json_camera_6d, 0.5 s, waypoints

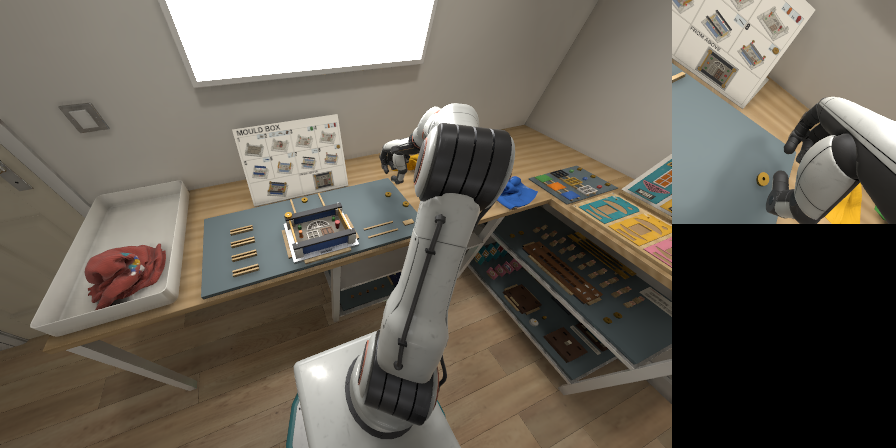R 213 -184 920, 1 67 74, -36 -69 63, 16, tips 24 40 155, 24 94 156, 9 62 105, -14 57 94, -31 55 84. Base. Camera 669, 0 -68 -74
{"arm": {"position": [0.213, -0.184, 0.920], "rotation": [-0.934, 0.268, -0.234, -0.356, -0.690, 0.631], "gripper": 0.016, "thumb": [0.024, 0.040, 0.155], "index": [0.024, 0.094, 0.156], "middle": [0.009, 0.062, 0.105], "ring": [-0.014, 0.057, 0.094], "little": [-0.031, 0.055, 0.084]}, "base": [0.000, 0.000, 0.000]}

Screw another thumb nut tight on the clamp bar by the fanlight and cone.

{"arm": {"position": [0.230, -0.148, 0.970], "rotation": [-0.893, 0.332, -0.303, -0.449, -0.661, 0.601], "gripper": 0.016, "thumb": [0.023, 0.040, 0.154], "index": [0.024, 0.094, 0.156], "middle": [0.009, 0.062, 0.105], "ring": [-0.014, 0.057, 0.094], "little": [-0.030, 0.055, 0.084]}, "base": [0.000, 0.000, 0.000]}
